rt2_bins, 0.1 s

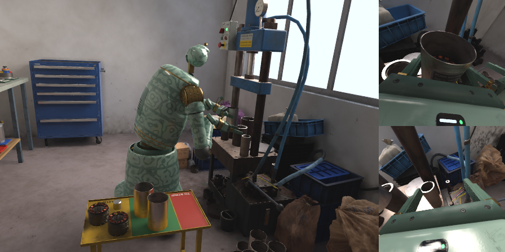R 559 -60 656, 94 -12 -31, -12 -99 1, 102. L 596 121 712, 79 -55 -28, -58 -82 0, 83. Base. Camera -145 -1560 1141, 23 93 -28, 97 -22 5

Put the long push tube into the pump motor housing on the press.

0 128 128 128 128 128 128 18 128 128 128 128 128 128 87 133 130 134
